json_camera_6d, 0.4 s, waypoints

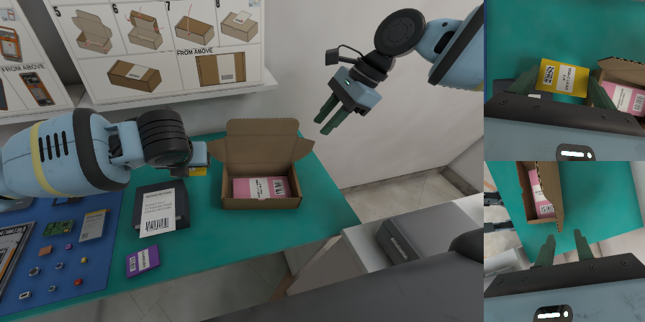R 202 -92 490, -39 64 67, -11 -75 65, 35. L -139 9 511, -8 21 97, 99 -4 9, 88. Base. Head -13 49. Camera 504, 0 -66 -75
{"right": {"position": [0.202, -0.092, 0.490], "rotation": [-0.917, -0.182, -0.355, -0.105, -0.749, 0.654], "gripper": 0.035}, "left": {"position": [-0.139, 0.009, 0.511], "rotation": [-0.061, -0.976, 0.210, 0.995, -0.042, 0.091], "gripper": 0.088}, "base": [0.000, 0.000, 0.000], "head": [-0.226, 0.850]}

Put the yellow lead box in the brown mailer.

{"right": {"position": [0.202, -0.092, 0.490], "rotation": [-0.917, -0.182, -0.356, -0.105, -0.749, 0.654], "gripper": 0.035}, "left": {"position": [0.021, 0.036, 0.507], "rotation": [0.000, -0.996, 0.091, 0.999, 0.004, 0.041], "gripper": 0.083}, "base": [0.000, 0.000, 0.000], "head": [-0.226, 0.850]}
